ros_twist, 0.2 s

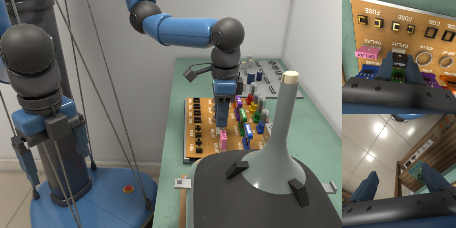R 357 -302 861, 0 0 -100, 14 99 0, 94. L 524 79 816, 0 0 -100, -50 87 0, 29. Base. Camera 782 -547 1221, -48 72 -51, 84 55 -2

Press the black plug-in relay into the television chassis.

right_twist: {linear: {x: 0.000, y: 0.000, z: 0.000}, angular: {x: 0.00, y: 0.00, z: 0.00}}
right_gripper: {position: 0.094}
left_twist: {linear: {x: -0.003, y: -0.003, z: -0.011}, angular: {x: 0.00, y: 0.00, z: 0.00}}
left_gripper: {position: 0.000}
cmd_vel: {linear: {x: 0.000, y: 0.000}, angular: {z: 0.00}}
